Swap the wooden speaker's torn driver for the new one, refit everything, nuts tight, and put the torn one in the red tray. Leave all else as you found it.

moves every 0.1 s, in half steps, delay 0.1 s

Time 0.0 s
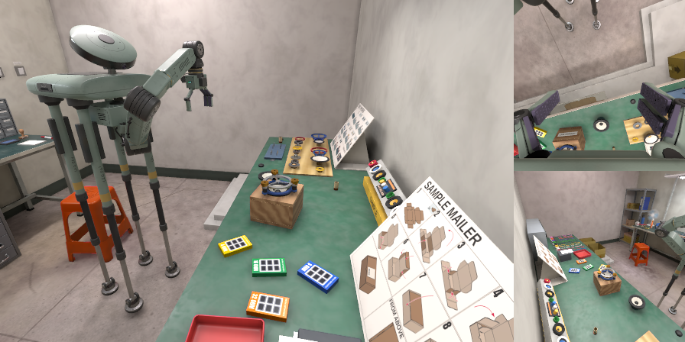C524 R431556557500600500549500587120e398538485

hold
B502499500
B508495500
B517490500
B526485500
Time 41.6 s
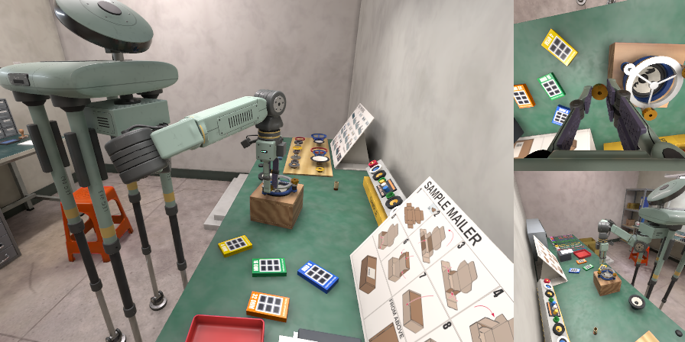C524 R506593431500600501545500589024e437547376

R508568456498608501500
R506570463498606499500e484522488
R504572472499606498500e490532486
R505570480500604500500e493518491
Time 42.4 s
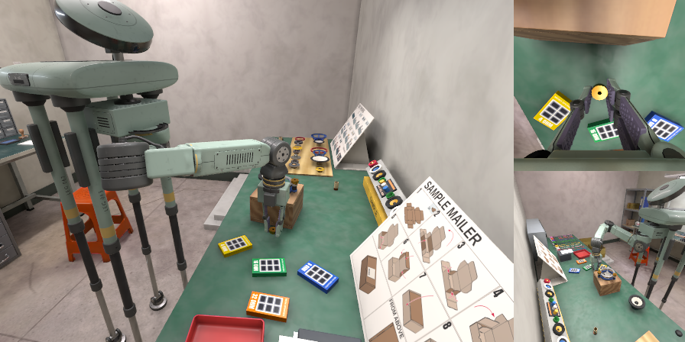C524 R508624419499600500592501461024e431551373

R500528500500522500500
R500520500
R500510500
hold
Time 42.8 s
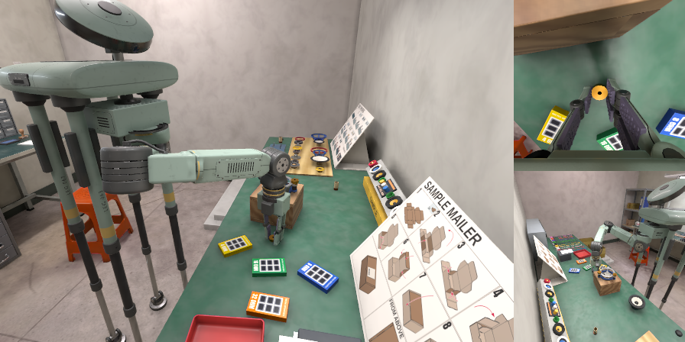C524 R508629419500600500585500448024e432553373

hold
R500500500500500500512
hold
hold
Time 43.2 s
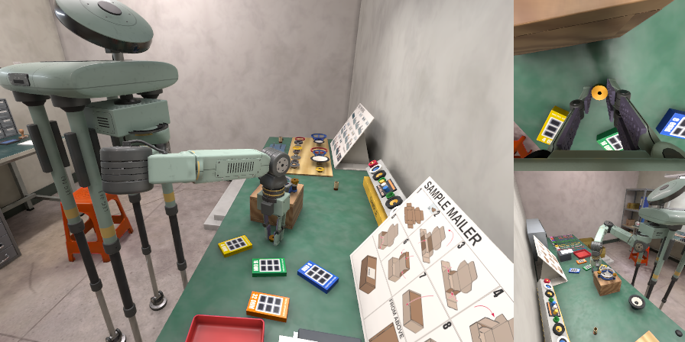C524 R508629419500600500585500448026e432553373

hold
hold
hold
R500490500500502500500
R500474500500506500500
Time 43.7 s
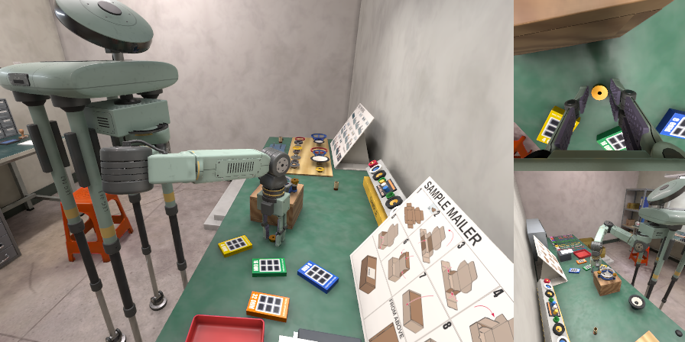C524 R508629419500600500585500448036e432553373

R501450502500526500500
R502426506500556500500e493478504
R501410510500580500500e497488503
R501406516500594500500e504486507
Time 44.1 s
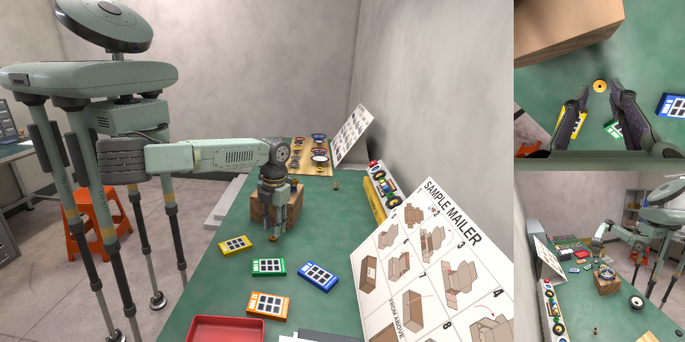C524 R509619419500600500572500431036e431549374

R501404527500604500500e515486510
R503404539500606500500e523474516
R504418551501606502500e529466523
R505438567501606502500e538460531
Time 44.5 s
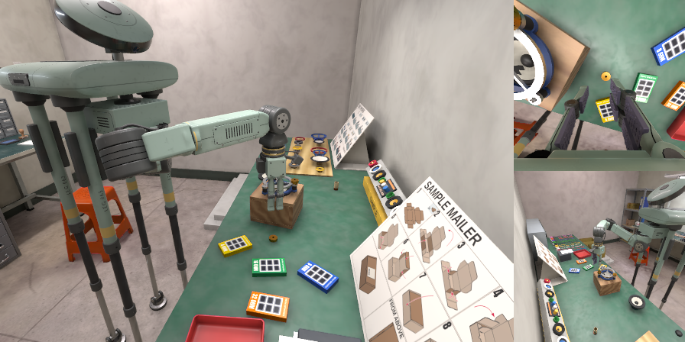C524 R509599425501600500508500400036e433545376

R508462585501604502500e547464534
R509482597500598500500e560478535
R509496604500598500500e562478541
R508500606500600500500e565482544
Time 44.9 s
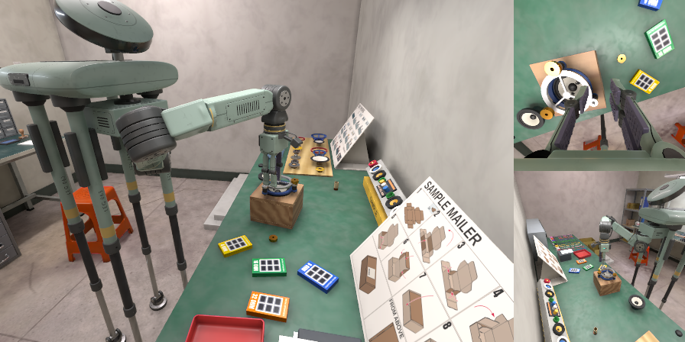C524 R510589442500600500437500422036e443538383

R508500600500594500500e572504540
R509500595502580499500e579528536
R507502581502568499500e571538531
R503504555502558499500e546524524
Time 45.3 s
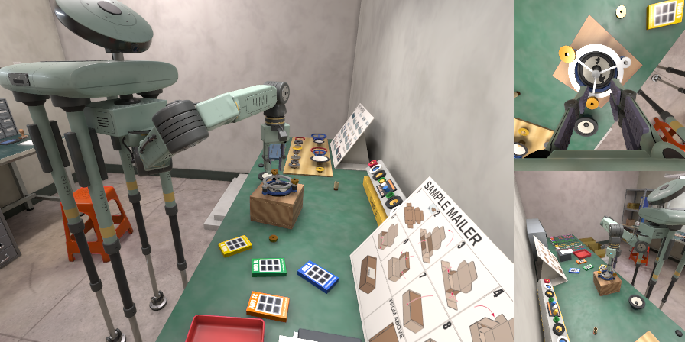C524 R512589464500600500402500479036e459538392

R503504526500542500500e518502513
R500502508500522500500
hold
R499500498
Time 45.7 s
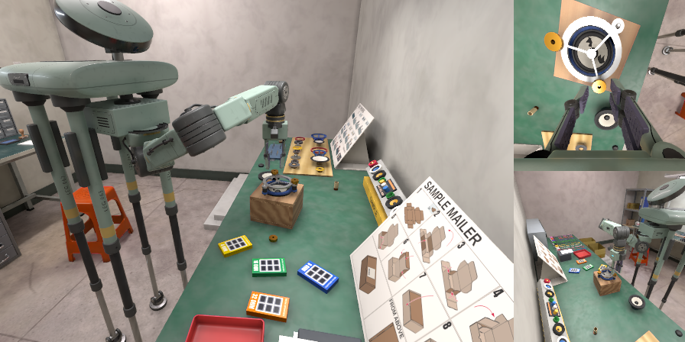C524 R512590472500600500401500511036e465540396

hold
hold
R500506500500514500500
R502514499500526500500
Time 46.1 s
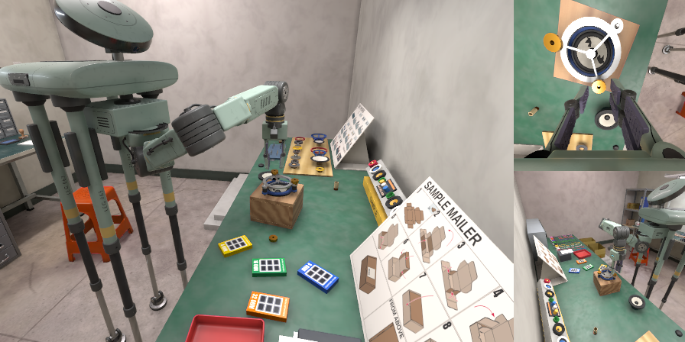C524 R512590472500600500401500511036e465540396

R502520499500520500500
R500522500500510500500
R500518500
R500514500
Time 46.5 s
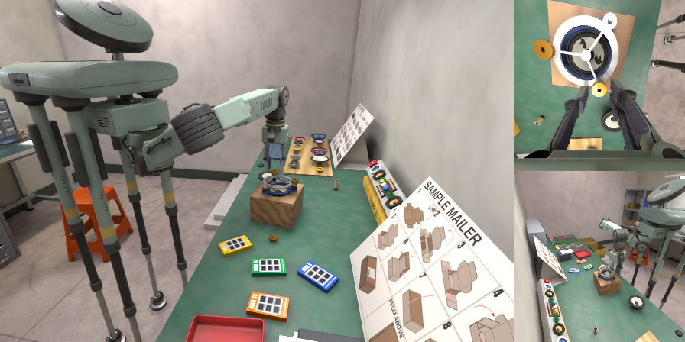C524 R513594472500600500403500525036e464539396

hold
hold
R500500500500500500464
hold
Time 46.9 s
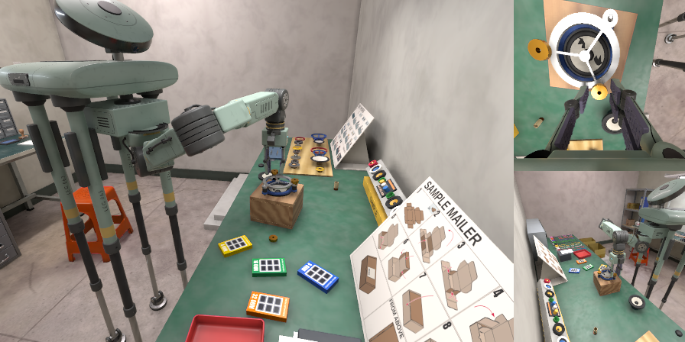C524 R513595472500600500403500525036e465540395

hold
hold
hold
hold
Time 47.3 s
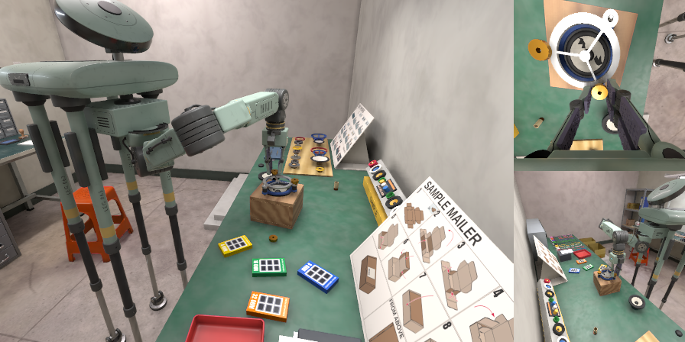C524 R513596472500600500403500525024e465540395

hold
hold
hold
hold
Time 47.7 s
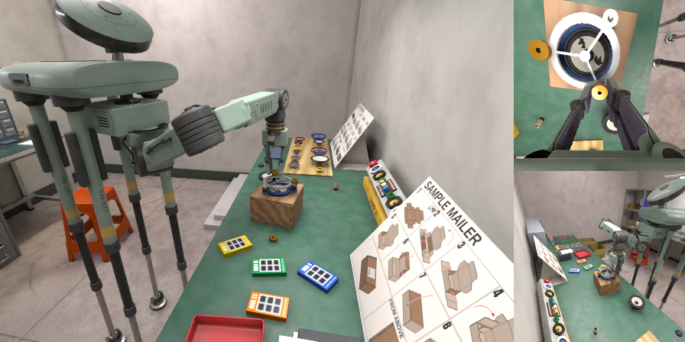C524 R513596472500600500403500525024e465540395

R498500501500486500500
R498500501500466500500
R500500500500434500500
R500500500500404500500e519544493
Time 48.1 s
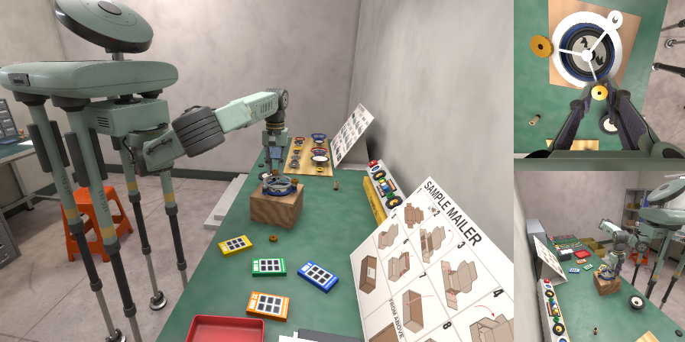C524 R513596472500600500401500515024e465541395

R500500500500390500500
R500500500500388500500
R500500500500390500500
R500500500500390500500e506516498
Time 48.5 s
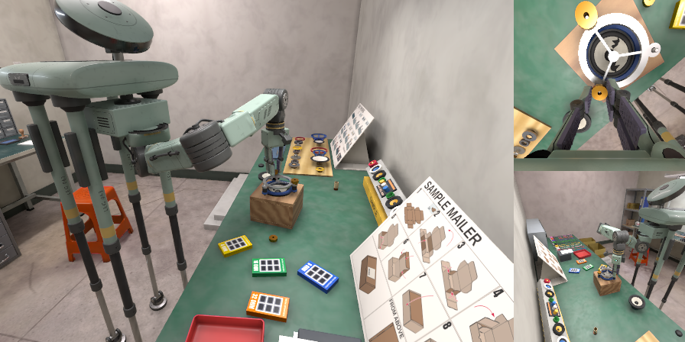C524 R513596472500600500418500443023e469549394

R500500500500390500500
R500500500500392500500e502506499
R500500500501390502500e500500500
R500500500500390500500e499492502
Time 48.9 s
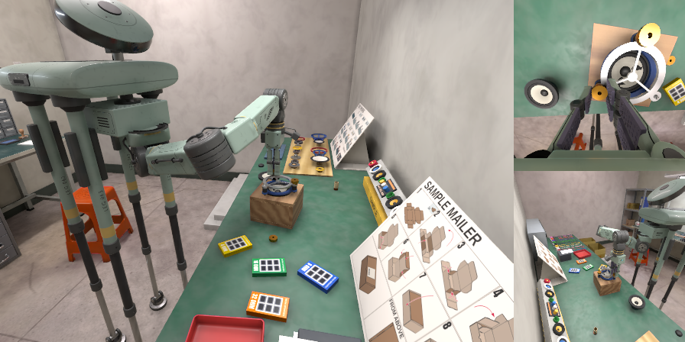C524 R512595472500600500484500401023e470553394

R500500500500390500500e500500500
R500500500500390500500e502506499
R500500500500390500500e501498502
R500500500500390500500e501498502
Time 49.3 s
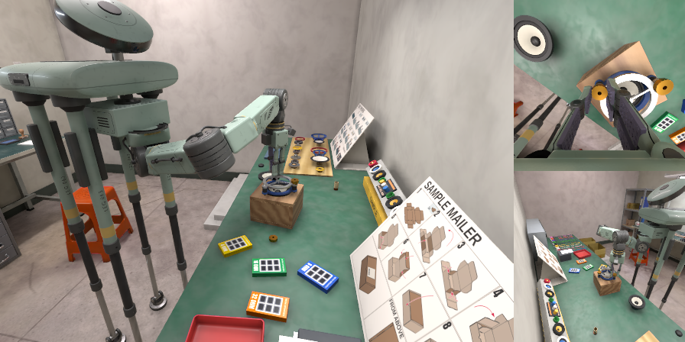C524 R512595472500600500562500421023e470553394

R500500500500392500500e498494501
R500500500500392500500
R500500500500390500500e501498502
R501500502500388500500e501498502
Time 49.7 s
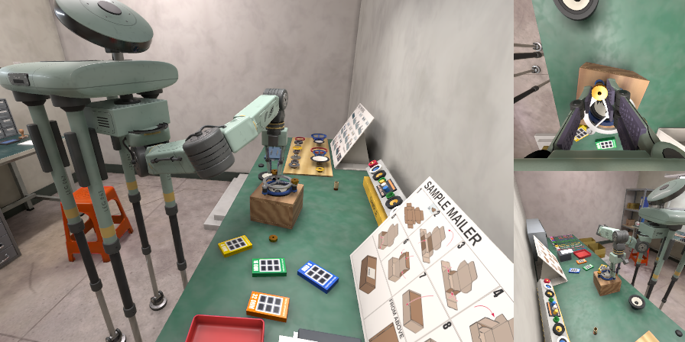C524 R512595471500600500600500490023e470553394

R501500502500388500500e496490501
R501500502500392500500e500500500
R501500502500390500500e500500500
R501500502500388500500e502502501
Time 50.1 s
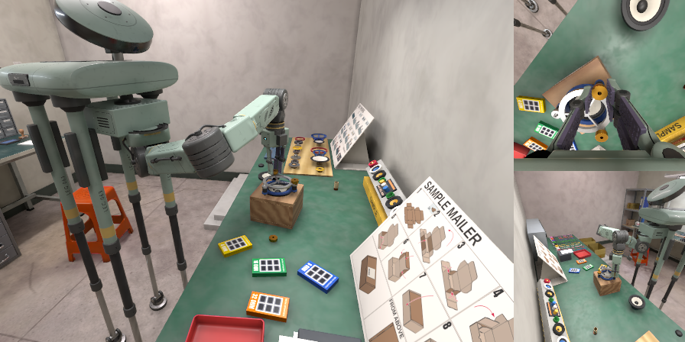C524 R512595471500600500576500565023e470552394

R501500502500388500500e504506501
R501500502500390500500e500498500
R501500502500388500500e500500500
R501500502500390500500e498494501
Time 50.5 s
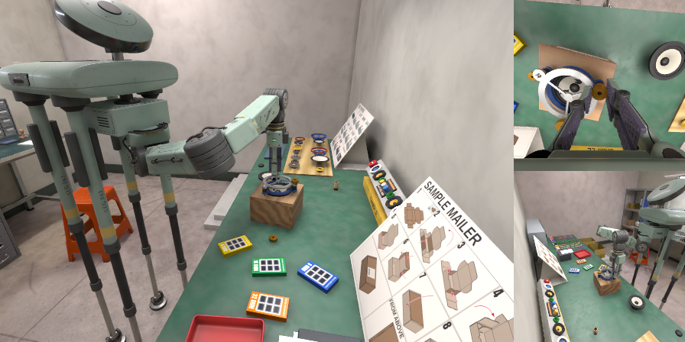C524 R512595471500600500503500600023e470553394

R501500502500392500500
R501500502500398500500
R501500502500434500500
R501500502500474500500
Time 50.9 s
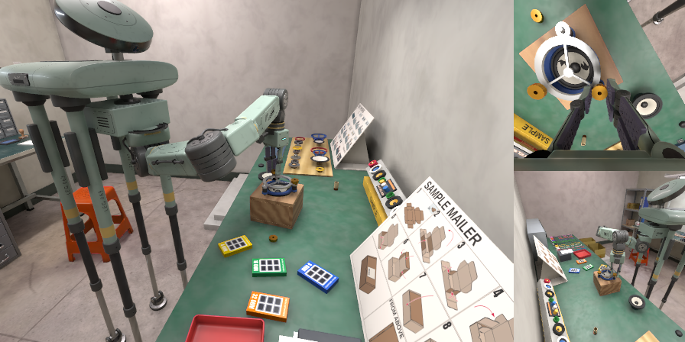C524 R513595471500600500432500573023e471555394

hold
hold
R500500500500514500510
R500500500500534500500
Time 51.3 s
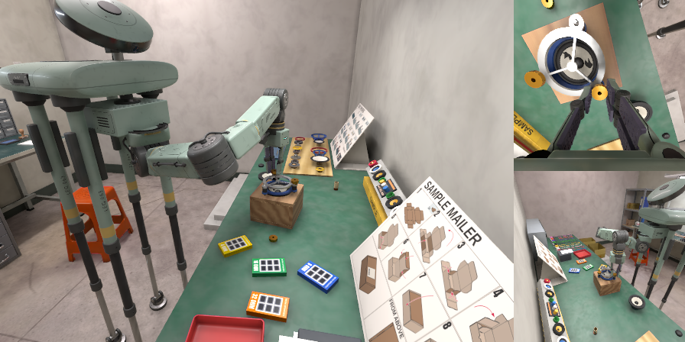C524 R513595471500600500423500564023e472557394

R501500502500566500500e487470499
R500500500500594500500
R499498498500610500500
R498500501500612500500
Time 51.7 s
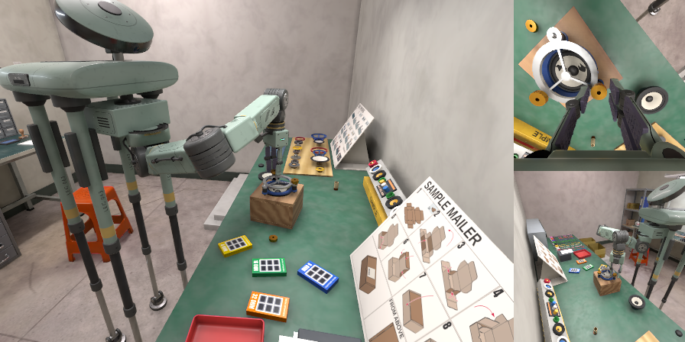C524 R513595472500600500458500591034e470551394

R500500500500608500500
R500500500500608500500e492482500
R500498500500610500500e494488500
R500500500500610500500e500500500
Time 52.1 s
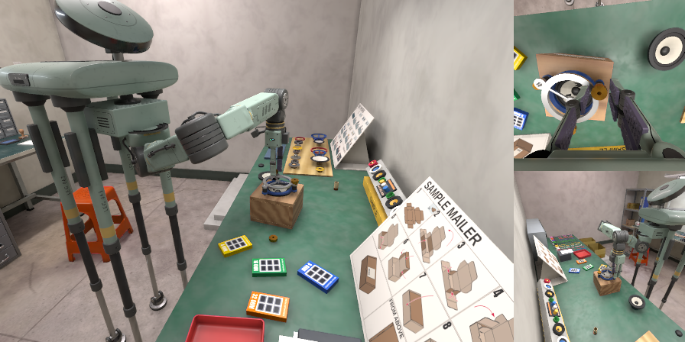C524 R512595472500600500538500592034e466544395

R500500500500612500500e498496501
R500500500500610500500e502506499
R500500500500608500500e502504499
R500500500500610500500e504508499
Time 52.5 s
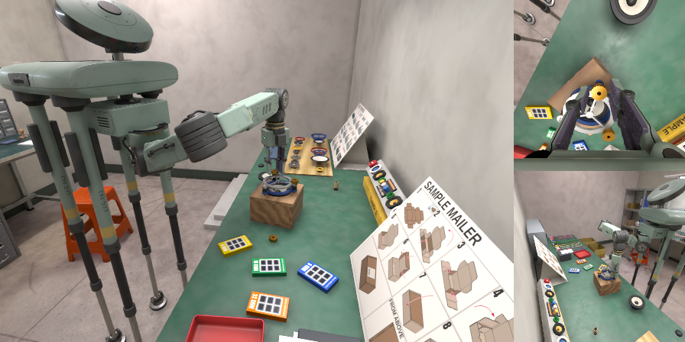C524 R512595472500600500593500536034e466544395

R500500500500612500500e500498500
R501500502500610500500e500502500
R500500500499608498500e498496501
R500500500500608500500e500502500
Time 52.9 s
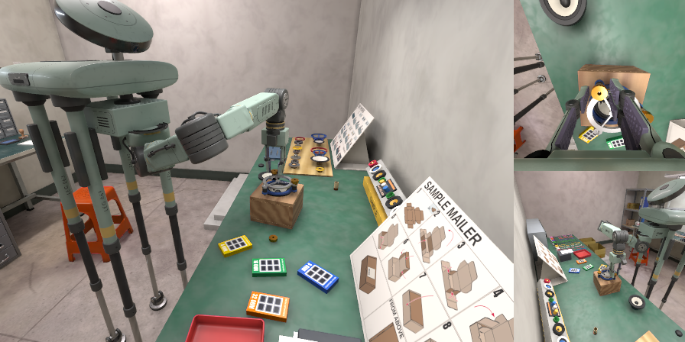C524 R513595472500600500590500456034e466544395

R500500500500608500500e498496501
R500500500500610500500e502504499
R500500500500610500500e498496499
R500500500500610500500e500500500
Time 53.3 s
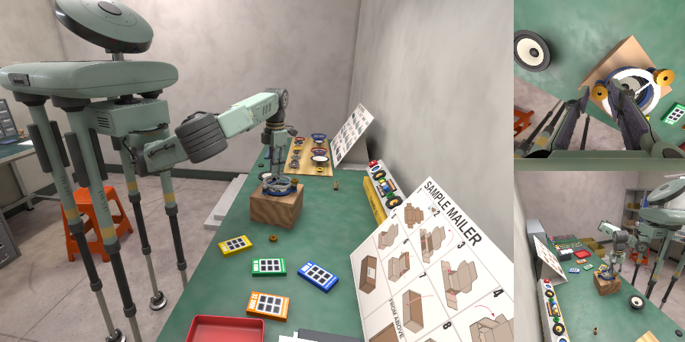C524 R513595472500600500530500405034e466544395

R500500500500608500500e499496502
R500500500500610500500e502504499
R500500500500610500500e498496499
R500500500500608500500e500500500
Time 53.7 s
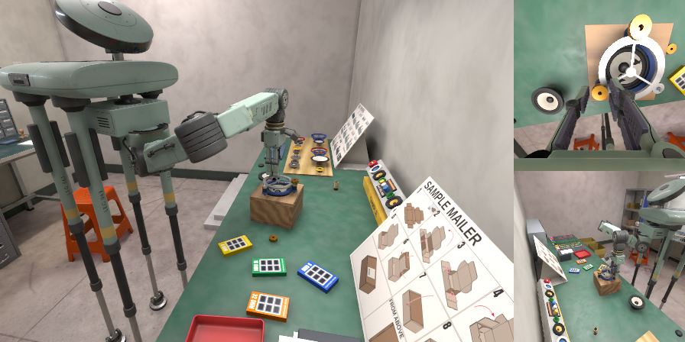C524 R513595472500600500451500413034e466544395

R500500500500610500500e499496502
R500500500500608500500e502502501
R500500500500610500500
R500500500500604500500e487470506
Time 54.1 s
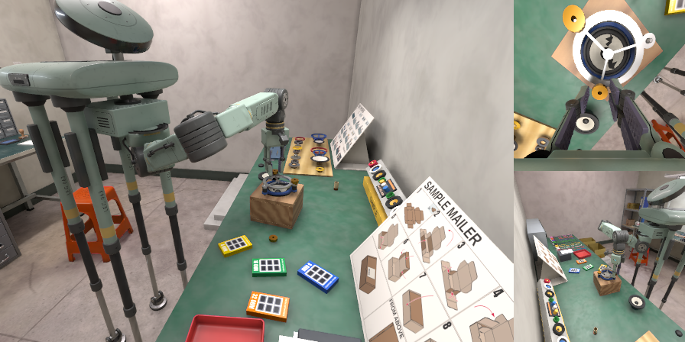C524 R513595472500600500403500475034e466543395

R500500500500566500500
hold
hold
hold
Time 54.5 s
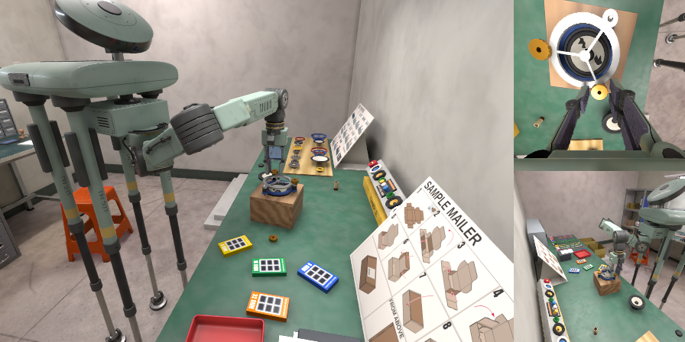C524 R513595472500600500403500525034e464539395

R500500500500486500486
R500500500500468500500
R500500500500436500500
R500500500500406500500
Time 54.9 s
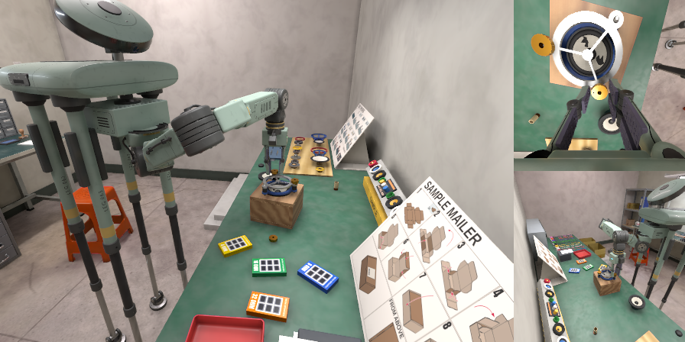C524 R513595472500600500401500514028e465540395

R500500500500394500500e522546496
R500500500500390500500
R500500500500388500495
R500500500500390500500e511522501
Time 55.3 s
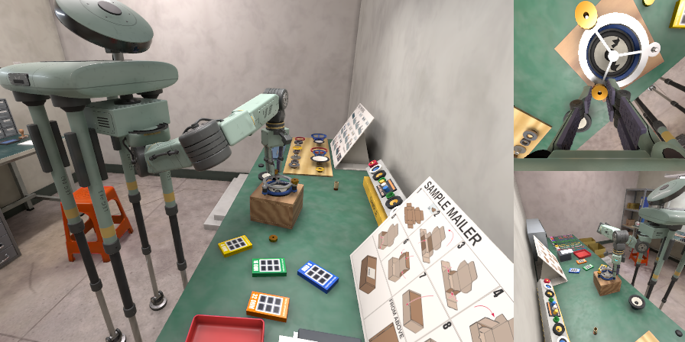C524 R512595472500600500418500443024e468549394

R500500500500392500500e504508501
R501500502500390500500e504508501
R502500501500390500500e503500503
R502500501500390500500e500500500
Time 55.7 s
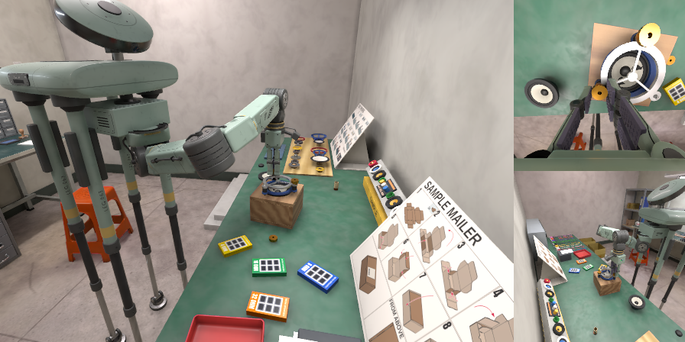C524 R512595472500600500485500401024e470553394

R502500501500388500500e495492497
R502500501500390500500
R502500501500392500500e500498500
R502500501502390499500e499502498
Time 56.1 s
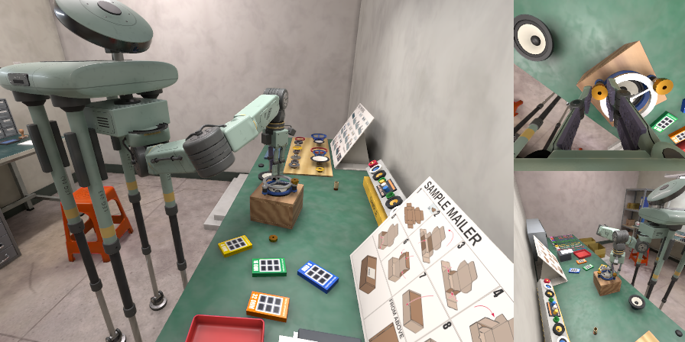C524 R512595471500600500562500421024e470553394

R502500501502388499500e496492499
R502500501502390499500
R501500502502392499500e500502500
R501500502502392499500e498496501
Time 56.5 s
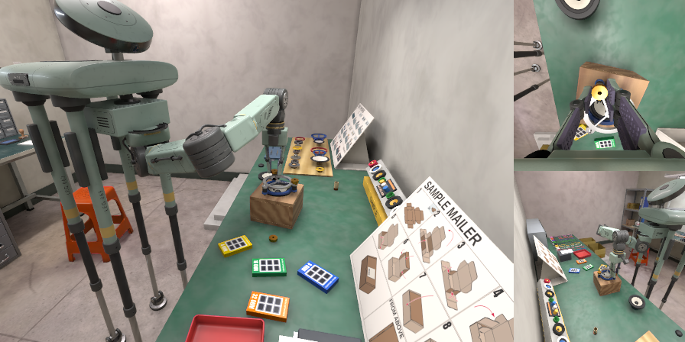C524 R512595471500600500600500492024e470553394

R501500502500390500500e498494501
R501500502500392500500e501498502
R501500502500388500500e505506503
R501500502500388500500e500500500
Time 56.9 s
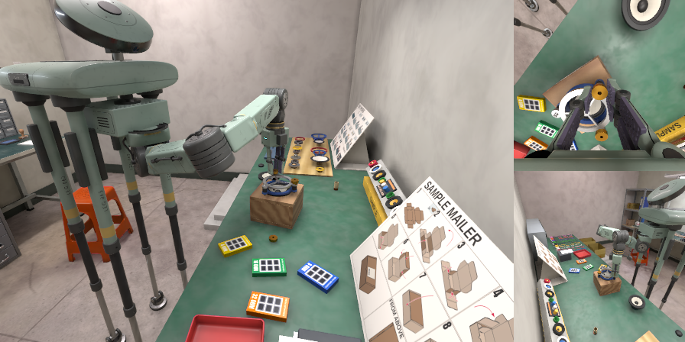C524 R512595471500600500575500566024e470552394

R501500502500392500500
R501500502501390502500e500498500
R501500502501392502500e500498500
R501500502500390500500e498496499
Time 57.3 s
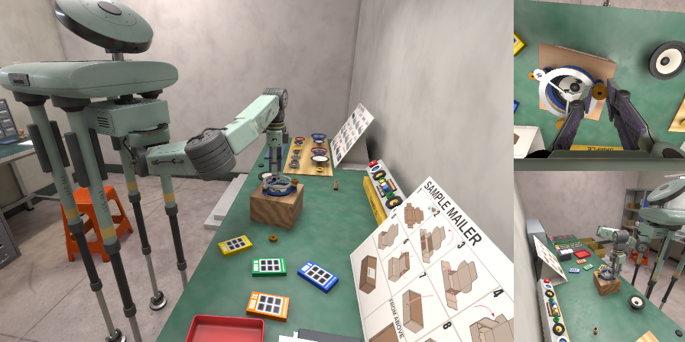C524 R513595471500600500503500600024e470553394

R501500502500392500500e499502498
R501500502500396500500
R501500502500434500500
R501500502502474499500
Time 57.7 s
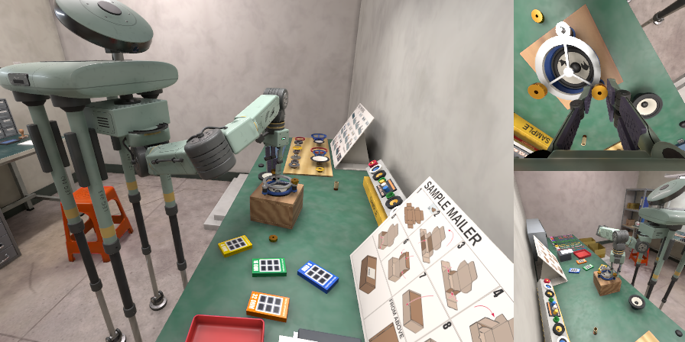C524 R513595471500600500432500573024e471554394

hold
R501500502500500500500
R501500502500502500510
R501500502500514500509
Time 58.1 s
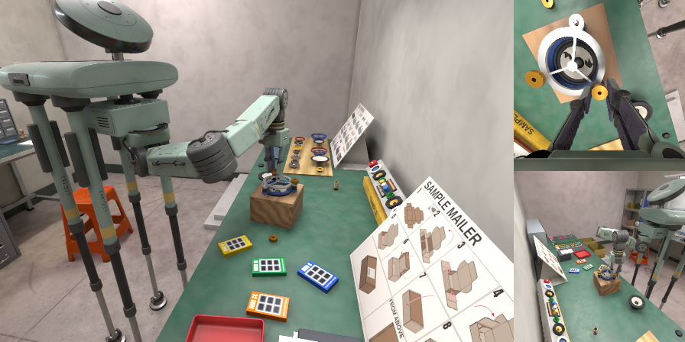C524 R513595471500600500423500564024e471555394

R500500500500532500500
R499500498500566500500
R500500500500594500500e483462499
R500500500500606500500
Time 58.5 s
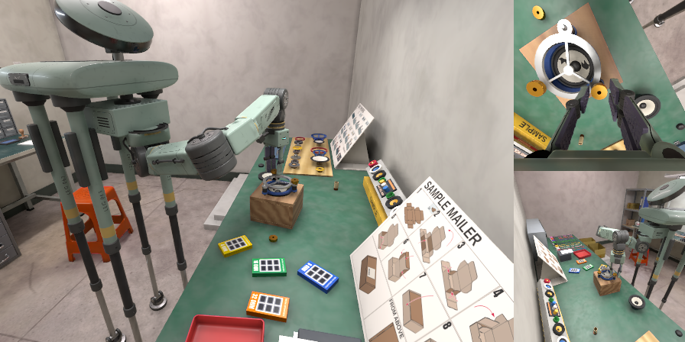C524 R513595472500600500442500582033e470553394

R498500501500610500500
R500498500502610499500
R500498500502612499500e492486500
R500500500500608500500e498496501
